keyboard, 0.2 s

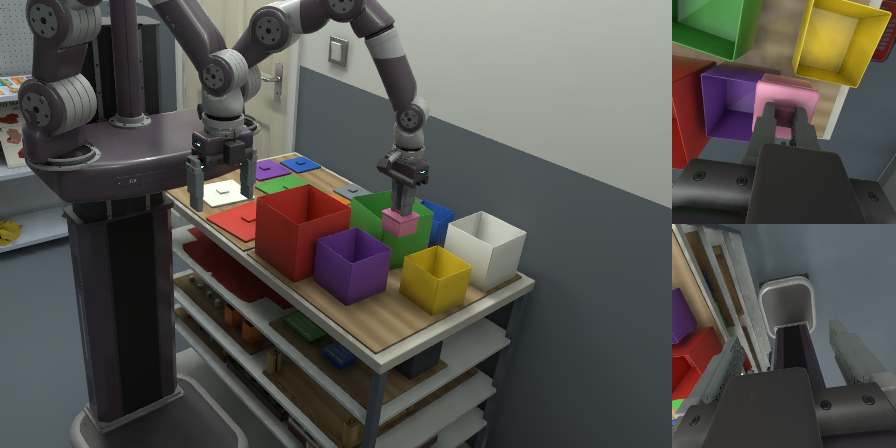R -159 481 993, 0 100 0, -75 0 -66, 94. L 207 601 1262, 4 100 2, 63 -1 -78, 20. Base. Camera 1619, 4 46 89, 100 -9 0

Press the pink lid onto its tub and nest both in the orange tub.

L> a5 r1 w48 e1 x20
